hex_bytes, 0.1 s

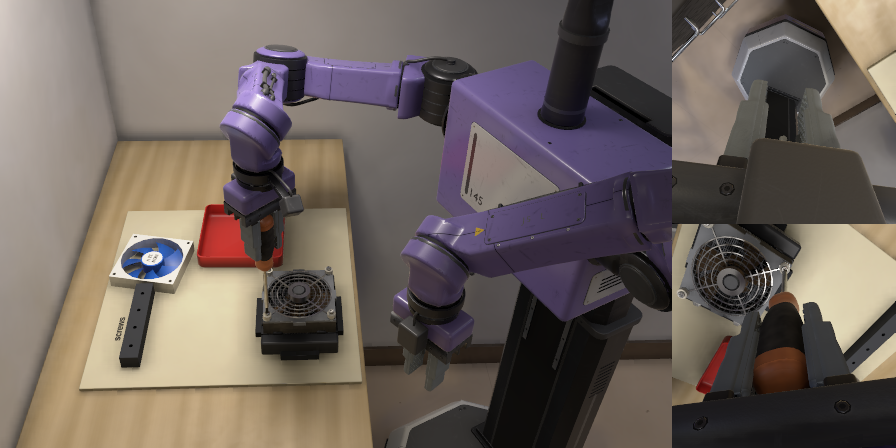R -94 720 817, 0 100 0, -71 0 -70, 30. L 133 765 619, 0 100 0, -68 0 74, 27. Camera 948, 1 64 77, 100 -2 0

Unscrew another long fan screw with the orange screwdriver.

7FF800800804806AB2C8E800800800800800800B7C
